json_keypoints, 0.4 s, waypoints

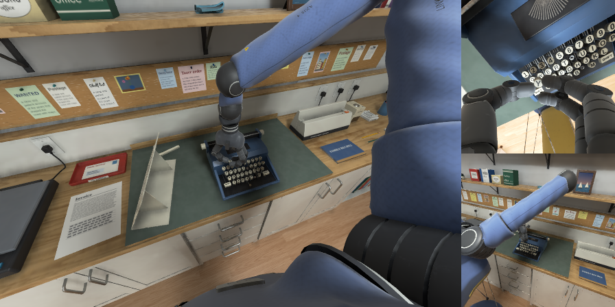R 577 -189 152, 0 1 -100, -54 -84 -1, 6, tips 0 -16 158, 15 14 160, -15 11 159. Base. Head -20 45. Camera 132 -33 683, 66 -24 -71, -34 -94 0
{"arm": {"points": [576.9, -190.5, 272.4, 584.3, -178.2, 152.5, 569.9, -200.4, 152.2], "thumb": [0.0, -16.1, 158.1], "index": [15.2, 14.4, 160.2], "middle": [-15.2, 11.3, 159.0]}, "base": [0.0, 0.0, 0.000], "head": [-0.348, 0.785]}

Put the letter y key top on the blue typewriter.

{"arm": {"points": [565.9, -270.7, 239.4, 567.5, -260.7, 119.5, 563.6, -280.3, 119.4], "thumb": [0.0, -14.0, 157.0], "index": [15.2, 10.5, 158.2], "middle": [-15.2, 11.7, 159.2]}, "head": [-0.347, 0.784]}
